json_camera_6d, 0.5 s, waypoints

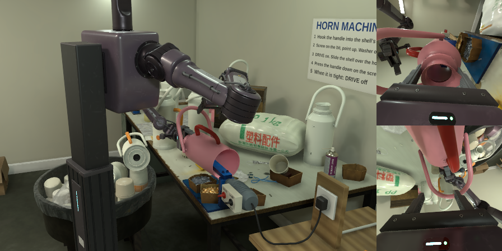R 87 -61 1499, -29 36 89, -95 0 -31, 76. L 22 83 1602, 49 25 -83, 0 96 29, 83. Base. Camera 712, 0 -95 -30
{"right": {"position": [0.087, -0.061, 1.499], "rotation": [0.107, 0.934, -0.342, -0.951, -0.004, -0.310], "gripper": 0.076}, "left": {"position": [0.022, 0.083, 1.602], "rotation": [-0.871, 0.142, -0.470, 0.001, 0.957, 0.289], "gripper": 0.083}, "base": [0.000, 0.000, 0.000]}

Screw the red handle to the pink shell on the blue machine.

{"right": {"position": [0.072, -0.050, 1.492], "rotation": [0.356, 0.787, -0.505, -0.892, 0.124, -0.436], "gripper": 0.077}, "left": {"position": [0.022, 0.082, 1.602], "rotation": [-0.872, 0.143, -0.468, 0.005, 0.959, 0.284], "gripper": 0.073}, "base": [0.001, 0.000, 0.000]}
